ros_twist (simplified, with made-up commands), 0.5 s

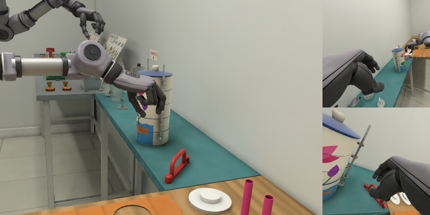R 462 -420 152, 35 -3 -94, 87 -36 34, 29, tips 15 25 124, 22 68 126, 5 69 125, -11 40 66, -27 38 59. L 399 161 325, 3 -53 -85, -73 57 -38, 37, tips 15 -21 124, 23 -73 126, 5 -72 125, -11 -40 66, -27 -37 59. Base. Camera 164 -1235 414, 36 89 -28, 93 -36 5

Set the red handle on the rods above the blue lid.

right_twist: {linear: {x: 0.078, y: -0.141, z: -0.094}, angular: {x: -0.18, y: -0.01, z: -0.66}}
right_gripper: {position: 0.029}
right_thumb: {thumb_x: 0.000, thumb_y: 0.000, thumb_z: 0.000}
right_index: {index_x: 0.000, index_y: 0.000, index_z: 0.000}
right_middle: {middle_x: 0.000, middle_y: 0.000, middle_z: 0.000}
right_ring: {ring_x: 0.000, ring_y: 0.000, ring_z: 0.000}
right_little: {little_x: 0.000, little_y: 0.000, little_z: 0.000}
left_twist: {linear: {x: 0.000, y: 0.000, z: 0.000}, angular: {x: 0.00, y: 0.00, z: 0.00}}
left_gripper: {position: 0.037}
left_thumb: {thumb_x: 0.000, thumb_y: 0.000, thumb_z: 0.000}
left_index: {index_x: 0.000, index_y: 0.000, index_z: 0.000}
left_middle: {middle_x: 0.000, middle_y: 0.000, middle_z: 0.000}
left_ring: {ring_x: 0.000, ring_y: 0.000, ring_z: 0.000}
left_little: {little_x: 0.000, little_y: 0.000, little_z: 0.000}
cmd_vel: {linear: {x: 0.000, y: 0.000}, angular: {z: 0.000}}
